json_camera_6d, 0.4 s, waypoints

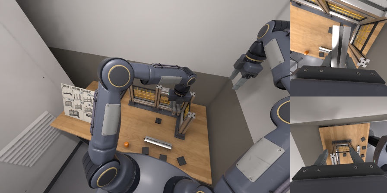R 448 -73 525, 0 66 75, -30 72 -63, 70. L 181 59 633, -1 66 75, 100 6 -5, 40. Base. Camera 838, 0 -66 -75
{"right": {"position": [0.448, -0.073, 0.525], "rotation": [0.953, 0.229, -0.200, -0.304, 0.717, -0.627], "gripper": 0.070}, "left": {"position": [0.181, 0.059, 0.633], "rotation": [0.080, -0.747, 0.660, 0.997, 0.064, -0.049], "gripper": 0.040}, "base": [0.000, 0.000, 0.000]}

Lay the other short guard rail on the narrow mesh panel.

{"right": {"position": [0.449, -0.072, 0.525], "rotation": [0.953, 0.229, -0.200, -0.304, 0.717, -0.627], "gripper": 0.070}, "left": {"position": [0.297, 0.025, 0.629], "rotation": [0.289, -0.722, 0.629, 0.957, 0.218, -0.190], "gripper": 0.001}, "base": [0.000, 0.000, 0.000]}
